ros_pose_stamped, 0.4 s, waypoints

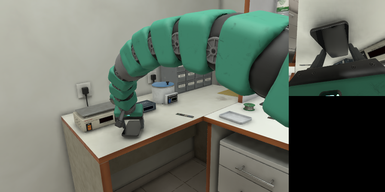R 716 432 27, 53 2 -85, -4 100 0, 72. Camera -53 229 380, 95 18 -27, 17 -98 -6
pose: {position: {x: 0.7159, y: 0.4322, z: 0.0265}, orientation: {x: -0.018, y: 0.961, z: 0.003, w: 0.274}}
gripper: {position: 0.0723}

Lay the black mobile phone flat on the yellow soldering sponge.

pose: {position: {x: 0.7157, y: 0.4318, z: 0.0257}, orientation: {x: -0.018, y: 0.962, z: 0.002, w: 0.274}}
gripper: {position: 0.0984}
